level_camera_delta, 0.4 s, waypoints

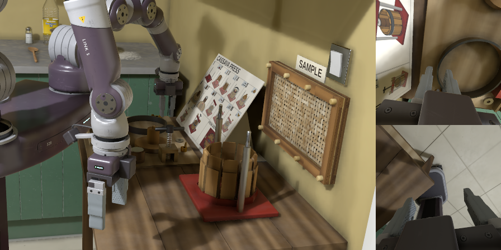R -118 481 865, 0 100 0, -26 0 -96, 94. L -37 559 1737, 0 100 1, -97 0 -26, 24. Base. Camera 624, 2 33 94, 100 -7 0

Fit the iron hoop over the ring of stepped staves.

R500500500 L500529502499499499500 B500500500
